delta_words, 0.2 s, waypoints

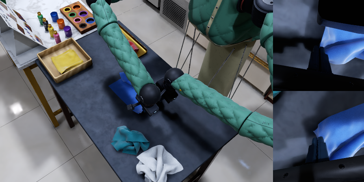R 44 1045 644, -6 96 26, -60 -24 76, 2. L 119 1044 702, -22 97 13, -59 -24 78, 2. Base. Camera 1104, 0 81 58, 100 0 0

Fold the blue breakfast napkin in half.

R right 8 down 19 near 11 tipaway 1 tipleft 1 open 3 L right 8 down 18 near 11 tipaway 1 tipleft 1 open 4 B500500500
